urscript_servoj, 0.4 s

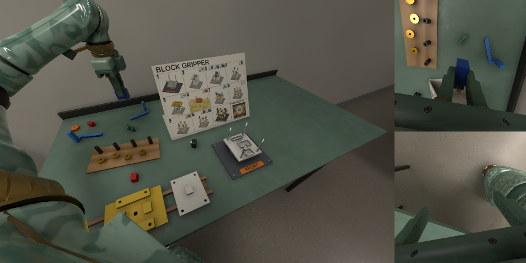R joints 113 78 -76 125 158 -137 15, 387 -350 198, 1 0 -100, -100 5 -1, 110. L joints 117 81 -83 97 150 -142 19, 441 497 201, 0 1 -100, 80 60 1, 19. Torso joints 230. Base. Head 29 46. Camera 185 39 445, 61 33 -72, 48 -88 0
servoj([1.9649, 1.3624, -1.3227, 2.1895, 2.7542, -2.3994, 0.2624]) # right
rq_move(0) # right
servoj([2.0388, 1.4179, -1.4548, 1.6942, 2.6159, -2.4777, 0.3366]) # left
rq_move(211) # left
set_torso([0.230])
set_base([0.000, 0.000, 0.0000])
set_head([0.4990, 0.7992])

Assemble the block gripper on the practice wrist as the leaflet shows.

servoj([1.9578, 1.3633, -1.3222, 2.1897, 2.7452, -2.3922, 0.2553]) # right
servoj([2.0550, 1.2840, -1.4466, 1.8264, 2.7049, -2.4663, 0.1043]) # left
rq_move(255) # left
set_torso([0.231])
set_base([0.000, 0.000, -0.0002])
set_head([0.4976, 0.8001])
